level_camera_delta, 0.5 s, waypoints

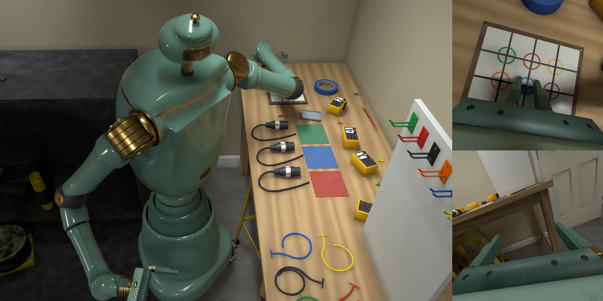R -160 1083 573, 99 7 -8, -8 11 -99, 110. L 269 991 1586, 48 88 2, 4 0 -100, 24. Base. Camera 1817, 0 66 75, 100 -1 0

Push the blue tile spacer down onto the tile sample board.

R500500500500500500500 L500494500499500500515 B500500500
